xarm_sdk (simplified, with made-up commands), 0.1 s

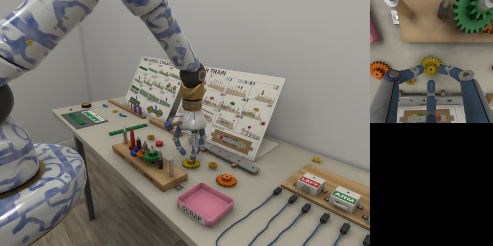R 533 -71 47, 0 0 -100, 51 86 0, 33, tips 0 -26 146, 21 12 146, -20 11 146. Base. Camera 65 -557 415, 62 69 -37, 74 -67 1
arm.set_servo_cartesian([532.7, -71.1, 47.0, -179.9, -0.1, 149.2])
arm.set_gripper_position(196)
arm.move_thumb(0.0, -25.7, 146.1)
arm.move_index(21.2, 11.9, 146.1)
arm.move_middle(-20.1, 11.4, 145.9)
base.move(0.0, 0.0, 0.0)

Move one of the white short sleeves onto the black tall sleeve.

arm.set_servo_cartesian([524.5, -66.3, 87.8, -179.8, -0.2, 149.2])
arm.set_gripper_position(209)
arm.move_index(22.1, 12.3, 146.1)
arm.move_middle(-21.2, 12.8, 145.9)
